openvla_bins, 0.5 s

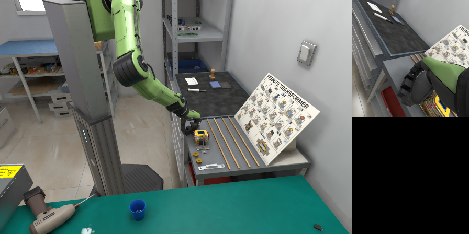R 70 59 1092, 2 84 55, 79 -35 51, 59, tips 15 9 124, 24 84 125, 6 84 125, -10 35 64. Base. Camera 1519, -1 -84 -54

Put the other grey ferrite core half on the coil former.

128 111 125 120 99 96 118 128 128 128 128 128 128 128 128 128 128 128 128 128 128 128
